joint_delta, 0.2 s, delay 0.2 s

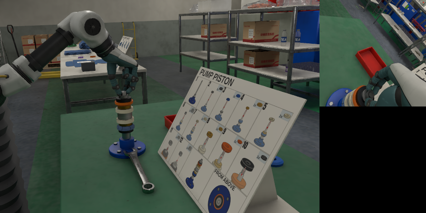R joints 17 21 110 31 -89 -8, 497 -294 1003, 0 -1 -100, 95 31 0, 13, tips 14 33 124, 24 61 125, 6 60 124, -10 43 56, -22 42 51. Torso joints 444. Base. Camera 265 -1150 1209, 36 89 -29, 92 -39 -4

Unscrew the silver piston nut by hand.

R622556326813366053487t502508498i498494498m500497499r500500500l500500500 B500500500
